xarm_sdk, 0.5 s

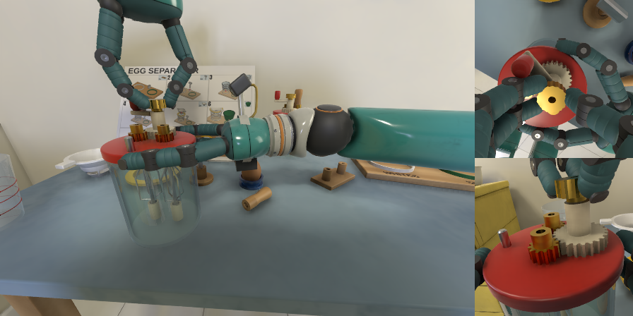R 423 72 125, -1 100 -7, 100 0 -10, 105, tips 0 -63 146, 12 60 147, -12 58 147. L 448 74 188, -1 2 -100, 38 -93 -2, 15, tips 0 17 145, 12 -14 146, -12 -16 146. Base. Head -6 22. Camera 195 -10 198, 92 -10 -38, -11 -99 0
right.set_servo_cartesian([423.5, 72.0, 125.2, -124.6, -83.3, 34.7])
right.set_gripper_position(708)
right.move_thumb(0.0, -63.2, 146.1)
right.move_index(11.5, 60.3, 146.7)
right.move_middle(-11.5, 57.5, 147.3)
left.set_servo_cartesian([448.3, 73.7, 188.2, -178.7, 0.0, 22.0])
left.set_gripper_position(100)
left.move_thumb(0.0, 16.8, 145.1)
left.move_index(11.5, -14.1, 145.8)
left.move_middle(-11.5, -16.3, 146.2)
base.move(0.0, 0.0, 0.0)
head.move(-6.1, 22.2)

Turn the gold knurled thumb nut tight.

right.set_servo_cartesian([424.1, 72.0, 125.3, -123.7, -83.1, 33.9])
right.set_gripper_position(608)
right.move_thumb(0.0, -47.4, 148.1)
right.move_index(11.5, 51.2, 147.9)
right.move_middle(-11.5, 46.3, 148.6)
left.set_servo_cartesian([445.7, 73.3, 188.0, -178.6, -0.6, -40.7])
left.set_gripper_position(1)
left.move_thumb(0.0, -11.2, 130.1)
left.move_index(11.5, 4.9, 137.8)
left.move_middle(-11.5, 5.7, 136.3)
